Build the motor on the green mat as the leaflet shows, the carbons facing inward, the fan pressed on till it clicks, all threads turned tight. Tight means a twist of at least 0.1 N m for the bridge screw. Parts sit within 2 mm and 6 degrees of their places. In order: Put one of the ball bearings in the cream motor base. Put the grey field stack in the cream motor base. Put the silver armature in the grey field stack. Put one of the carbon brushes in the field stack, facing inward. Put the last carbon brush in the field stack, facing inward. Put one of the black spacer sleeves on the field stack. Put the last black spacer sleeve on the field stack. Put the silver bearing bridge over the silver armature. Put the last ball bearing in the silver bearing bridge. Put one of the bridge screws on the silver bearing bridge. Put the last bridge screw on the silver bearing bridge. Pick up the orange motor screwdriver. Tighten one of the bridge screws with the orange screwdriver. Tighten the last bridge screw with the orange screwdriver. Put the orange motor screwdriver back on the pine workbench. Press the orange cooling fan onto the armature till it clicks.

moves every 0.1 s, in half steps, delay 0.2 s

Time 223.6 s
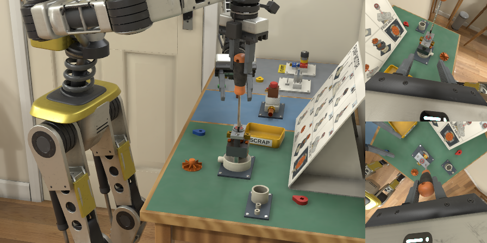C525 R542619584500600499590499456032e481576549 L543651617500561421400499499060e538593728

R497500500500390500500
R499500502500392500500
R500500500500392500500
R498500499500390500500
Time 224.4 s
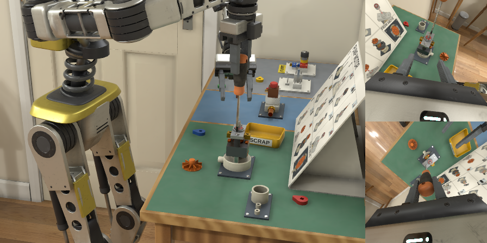C525 R542619584502600500544499590032e480579548 L543651617500561421400499499060e538593728

R500504500500438500500
R501506498498480499500
R500508500500496500500
R500510500500500500500
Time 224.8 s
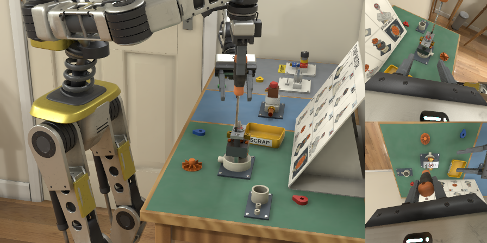C525 R542620584501600500497500600032e480580548 L543651617500561421400499499060e538593728

R500510500500506500500
R500510500500512500500
R501510498500510500500
hold
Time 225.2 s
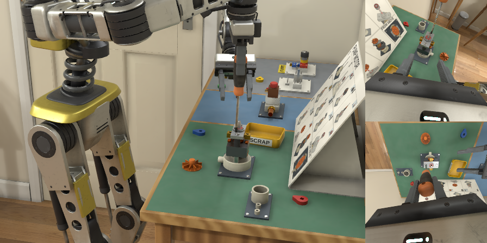C525 R541620584502600500501500600032e480580548 L543651617501561421400499499060e538593728

hold
hold
R502510501500528500500
R502510501500554500500
R502510501500564500500e500496500
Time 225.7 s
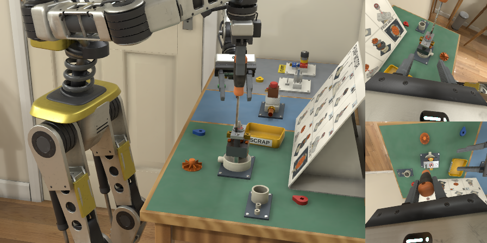C525 R542620584502600500505500600032e480580548 L543651617500561421400499499060e538593728

R500510500502564501500e500496500
R500510500502564501500e500500500
R500510500500564500500
R502510501500564500500
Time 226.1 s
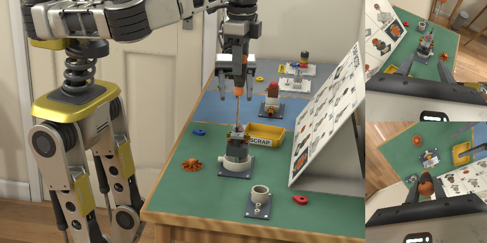C525 R542620584502600500554499584032e480579548 L543651617500561421400499499060e538593728

R502510501502564501500
R502510501502564501500
R500510500500562500500
R500510500500546500500
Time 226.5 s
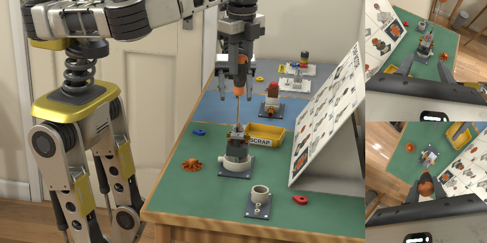C525 R542620584501600499584499555032e481579548 L543651617500561421400499499060e538593728

R501510498502530501500
R501510498502524501500
R502510501500524500500
R500500500500494500500
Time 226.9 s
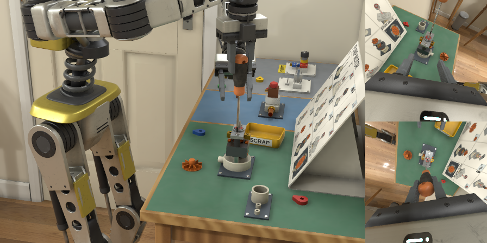C525 R542620584501600499597499525032e481578548 L543651617500561421400499499060e538593728

R501500498
hold
hold
hold
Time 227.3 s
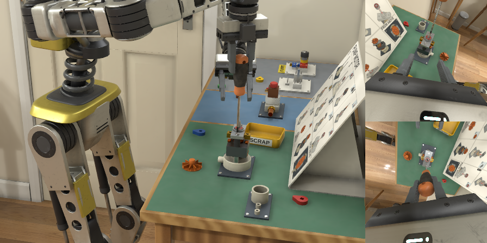C525 R542620584501600499596499528032e481578548 L543651617500561421400499499060e538593728

R502502501500512500500
R500506503499526502500
R500506503497530500500
R502506501500530500500
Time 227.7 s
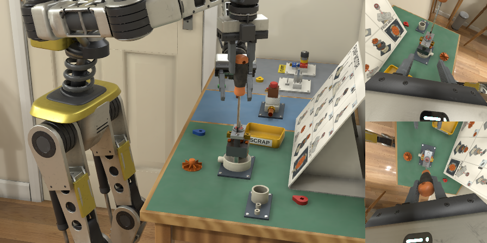C525 R542620585500600498599500515032e481578549 L543651617501561421400499499060e538593728

R501506498500532500500
R501506498500532500500
R500506500500530500500
R501506498500530500500
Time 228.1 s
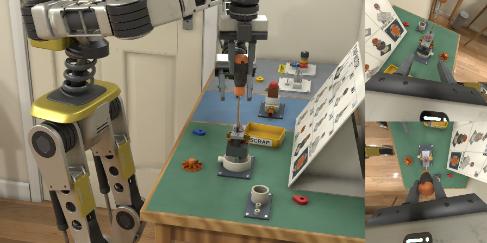C525 R542620585500600499600500495032e481578549 L543651617501561421400499499060e538593728

R501506498500532500500
R501506498500532500500
R501506498498530499500
R501506498498530499500
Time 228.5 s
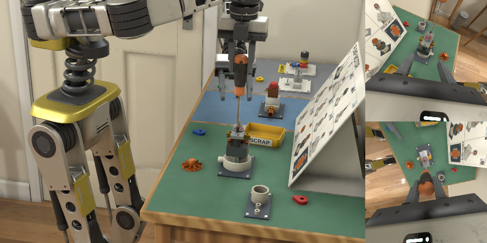C525 R542620585499600499595500469032e481578549 L543651617500561421400499499060e538593728

R501506498498532499500
R501506498500532500500
R501506498500532500500
R501506498498532499500
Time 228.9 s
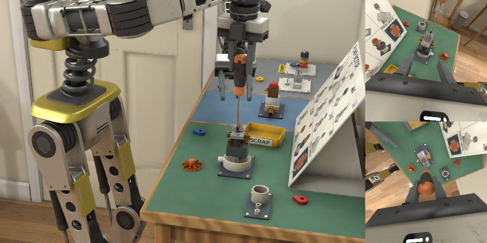C525 R542620585499600499587500450032e481577550 L543651617500561421400499499060e538593728

R501506498498530499500
R503506497498530499500
R503506497500532500500
R503506497498532499500
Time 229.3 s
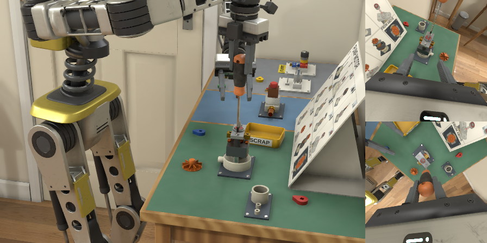C525 R542620585499600499571500430032e481577550 L543651617500561421400499499060e538593728

R501506498498530499500
R501506498498530499500
R503506497498524499500
R503506497498514499500
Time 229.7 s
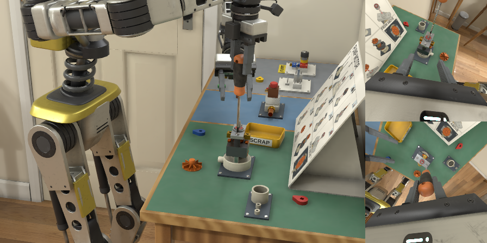C525 R542620585498600499554500416032e481577550 L543651617500561421400499499060e538593728

R503506497498510499500
R503506497498510499500
R503506497498512499500
R501506498498512499500
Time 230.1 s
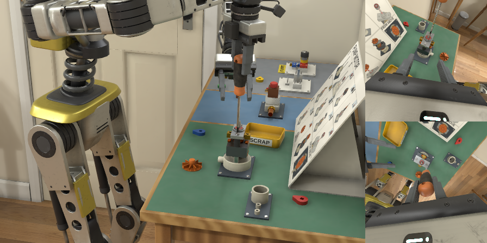C525 R542620585498600500548501412032e481577550 L543651617500561421400499499060e538593728

R501506498498518499500
R503506497498528499500
R503506497498532499500
R503506497498530499500
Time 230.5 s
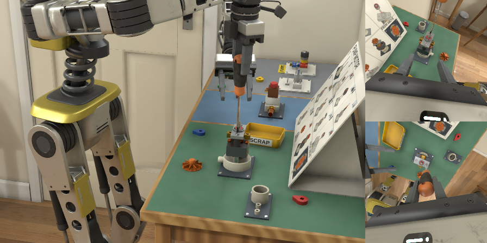C525 R542620585498600500531501405032e481577550 L543651617500561421400499499060e538593728

R503506497498530499500
R503506497498532499500
R503506497498532499500
R503506497498532499500
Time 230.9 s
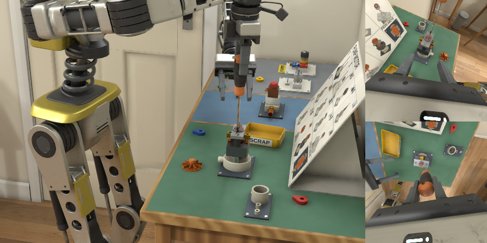C525 R542620585498600500512501401032e481576550 L543651617500561421400499499060e538593728

R501506496498532499500
R501506496497530497500
R501506496497530497500
R503506497498532499500
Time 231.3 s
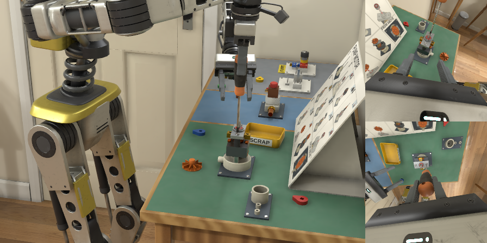C525 R542620584498600501488501401032e481576550 L543651617500561421400499499060e538593728

R503506497497532500500
R503506497497530500500
R501506496498532499500
R501506496498532499500
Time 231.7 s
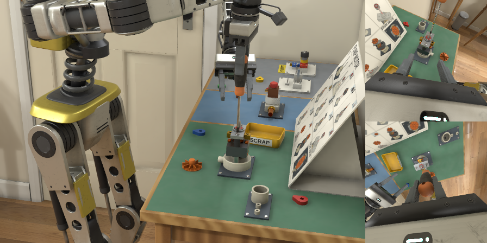C525 R543620584498600501466500406032e481576550 L543651617500561421400499499060e538593728

R501506496498530499500
R501506496497532500500
R500506497497532500500e497492500
R500506497496530499500
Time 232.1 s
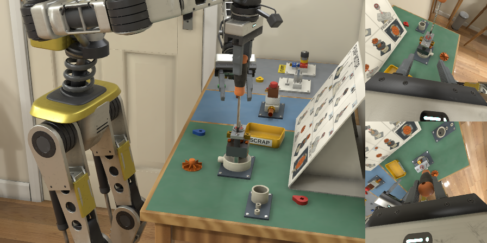C525 R542620584498600502445501417032e481576549 L543651617500561421400499499060e538593728

R500506497497530500500
R501506496497532500500
R501506496497532500500
R501506496497532500500
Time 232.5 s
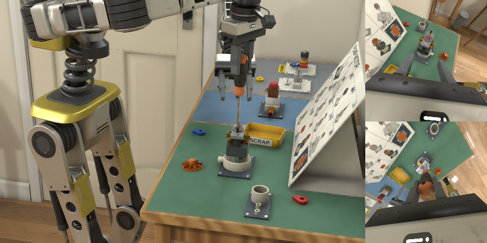C525 R542620584499600502425500434032e480574549 L543651617500561421400499499060e538593728

R500506497497532500500
R500506497497530500500
R500506497497530500500
R500506497497532500500
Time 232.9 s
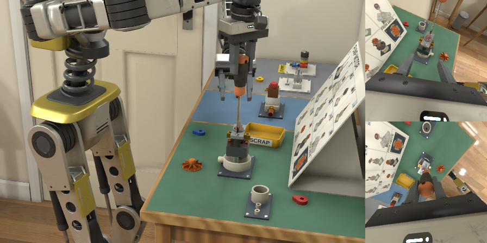C525 R542620584499600501412500453032e480574549 L543651617500561421400499499060e538593728

R498502499500532500500
R500502497500530500500
R500504497500530500500
R500504500500530500500
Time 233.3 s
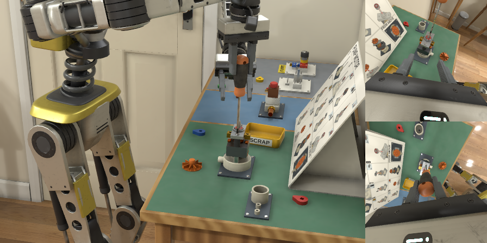C525 R542620584500600501403500475032e479573549 L543651617500561421400499499060e538593728

R500504500500530500500
R500504500499530502500
R500504500500530500500
R498504499500532500500
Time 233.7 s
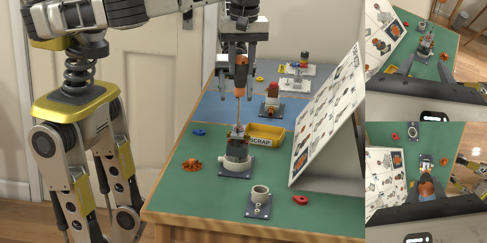C525 R542620584500600501400500498032e479573549 L543651617500561421400499499060e538593728

R498504499500532500500
R500502500499530502500
R500502500499530502500
R498502499500528500500
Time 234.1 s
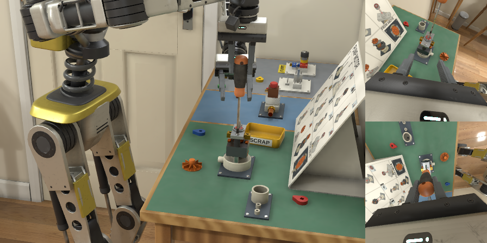C525 R542621584500600501402500522032e479572549 L543651617500561421400499499060e538593728

R498502499500516500500
hold
hold
R500498500499498502500
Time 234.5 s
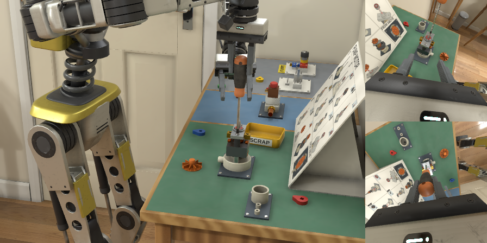C525 R542621584501600501405500531032e479572549 L543651617500561421400499499060e538593728

R500494500499494502500
R498490499500490500500
R498490499500484500500
R502494501500450500500
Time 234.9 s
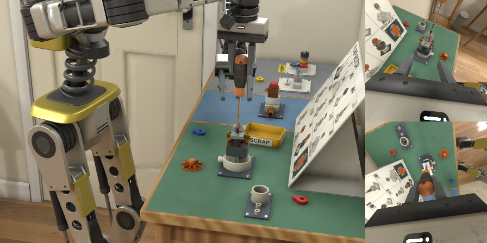C525 R542620584500600501404500527032e479572549 L543651617500561421400499499060e538593728

R502498501500412500500
R502500501500394500500
R503500500500392500500
R502498501500392500500
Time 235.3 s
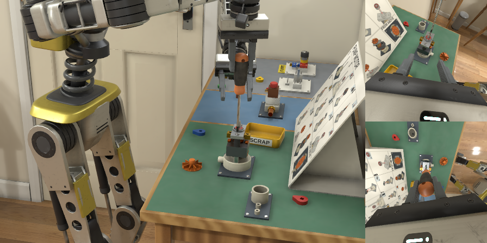C525 R542619584500600501404500471032e479573549 L543651617500561421400499499060e538593728

R502500501500390500500
R502500501500390500500
R499500502500392500500
R499498502500392500500
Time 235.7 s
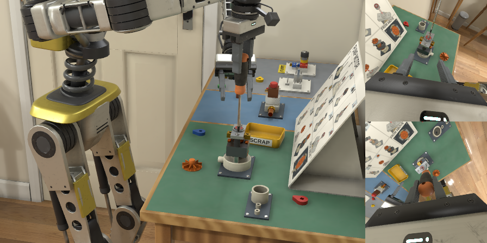C525 R543619584499600500457500410032e481575550 L543651617500561421400499499060e538593728

R500500500500392500500
R502500501500390500500
R499500502500390500500
R499500502500392500500e500498500
